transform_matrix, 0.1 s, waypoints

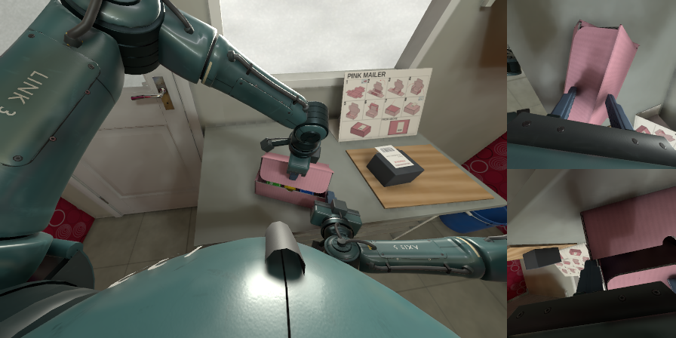R 415 -186 91, 93 -16 -34, 17 98 1, 0. L 460 -69 154, 31 -4 -95, 94 -13 32, 54. Base. Head 7 49. Camera 105 11 534, 66 8 -75, 13 -99 0
right matrix: -0.332 0.174 0.927 0.415 0.065 0.985 -0.162 -0.186 -0.941 0.007 -0.338 0.091; gripper: 0.000
left matrix: 0.134 0.940 0.315 0.460 0.991 -0.129 -0.036 -0.069 0.007 0.317 -0.948 0.154; gripper: 0.054
base: 0.000 0.000 0.000
head: 0.130 0.849

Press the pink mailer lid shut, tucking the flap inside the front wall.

right matrix: -0.370 0.171 0.913 0.413 0.061 0.985 -0.159 -0.187 -0.927 -0.003 -0.375 0.080
left matrix: 0.133 0.921 0.365 0.464 0.991 -0.126 -0.042 -0.069 0.007 0.368 -0.930 0.151
base: 0.000 0.000 -0.001
head: 0.132 0.849
